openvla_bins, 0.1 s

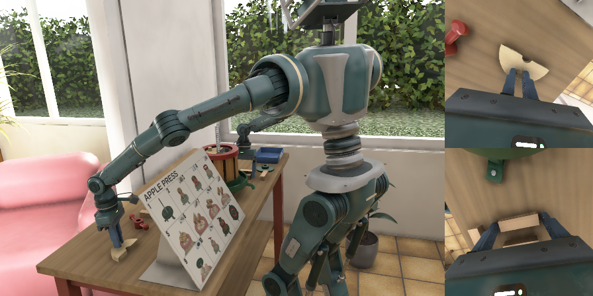R 96 124 1678, -1 99 11, -93 -5 35, 90. L -334 302 1162, 17 94 29, -9 30 -95, 15. Base. Camera 648, -6 -95 -30

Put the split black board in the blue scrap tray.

128 128 128 128 128 128 208 128 128 128 128 128 128 1 128 128 128
